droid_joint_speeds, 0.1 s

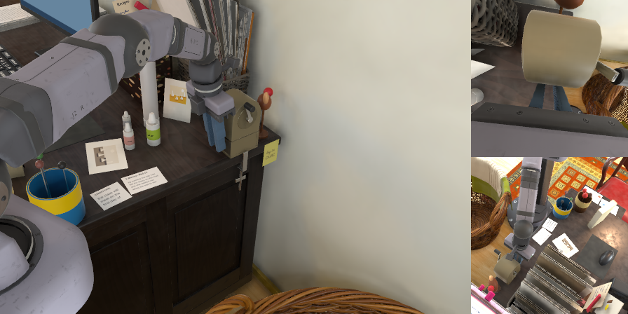R joints -6 77 42 -6 53 -147, 683 41 34, 17 -6 -98, -40 -91 -1, 20. Torso joints 724. Camera -105 -393 694, 71 34 -61, 47 -88 5

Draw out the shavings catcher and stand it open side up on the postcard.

[-0.03, -0.22, 0.46, -0.02, -0.23, 0.06, 1.00, 0.000]
